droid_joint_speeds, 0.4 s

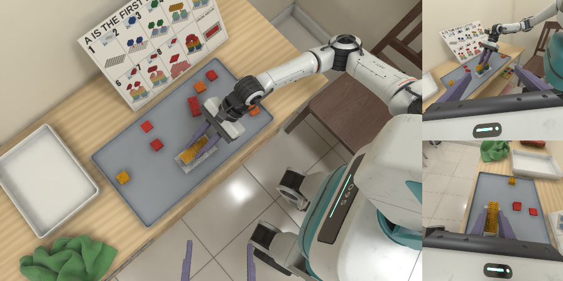R joints 50 34 -62 103 -111 53 -13, 496 23 77, 26 68 -68, 94 -35 0, 30. L joints -18 33 48 141 111 -90 144, 301 221 244, 41 -82 -41, -89 -46 2, 128. Torso joints 337. Camera 357 168 1029, 11 -20 -97, -86 -50 0

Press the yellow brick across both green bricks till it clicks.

[-0.01, 0.03, 0.03, 0.06, 0.01, -0.02, 0.01, 1.00, 0.00, 0.00, 0.01, 0.01, 0.01, 0.00, 0.01, 0.00, -0.001]
